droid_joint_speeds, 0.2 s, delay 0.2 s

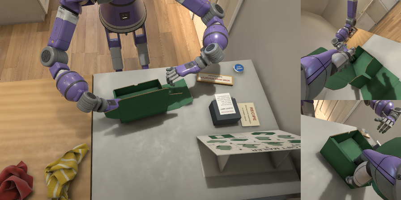R joints 70 37 -51 82 90 -74 -82, 506 -123 39, 17 6 -98, -28 96 2, 6, tips 16 38 123, 21 61 125, 4 57 125, -13 55 120. L joints 46 55 -22 105 106 -68 -76, 451 185 138, 24 -31 -92, 5 95 -30, 0, tips 64 -96 80, 23 -81 105, 5 -85 111, -13 -79 106. Torso joints 445. Base. Camera 963 -50 1030, -45 9 -89, 21 98 -1

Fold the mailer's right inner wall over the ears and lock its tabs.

[0.00, 0.00, 0.00, 0.00, 0.00, 0.00, 0.00, 0.82, -0.005, -0.030, 0.000, 0.000, 0.026, 0.001, 0.000, 0.031, 0.000, 0.000, 0.034, 0.000, 0.01, -0.01, 0.03, -0.11, 0.06, -0.08, -0.10, 1.00, 0.000, 0.000, 0.000, 0.000, 0.000, 0.000, 0.000, 0.000, 0.000, 0.000, 0.000, 0.000, 0.000, 0.000, 0.000, 0.00]
